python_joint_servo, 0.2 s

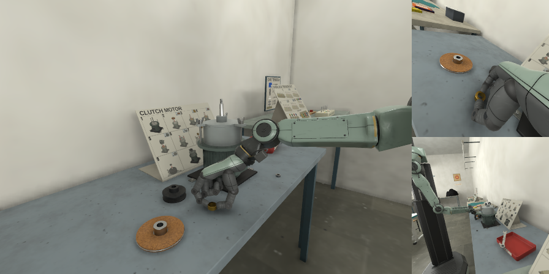R joints -86 9 74 30 -47 -23, 11 566 6, -28 5 -96, -16 98 10, 9, tips 23 37 128, 24 75 131, 8 54 76, -13 52 68. Torso joints 705. Base. Camera -434 366 337, 88 42 -24, 42 -91 -4
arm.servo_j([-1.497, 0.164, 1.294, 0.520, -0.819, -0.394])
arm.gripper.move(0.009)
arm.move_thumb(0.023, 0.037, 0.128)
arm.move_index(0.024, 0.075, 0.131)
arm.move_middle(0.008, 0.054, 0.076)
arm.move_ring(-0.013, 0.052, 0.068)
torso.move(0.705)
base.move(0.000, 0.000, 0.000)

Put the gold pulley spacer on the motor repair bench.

arm.servo_j([-1.498, 0.168, 1.263, 0.531, -0.791, -0.410])
arm.gripper.move(0.000)
arm.move_thumb(0.023, 0.043, 0.126)
arm.move_index(0.025, 0.071, 0.129)
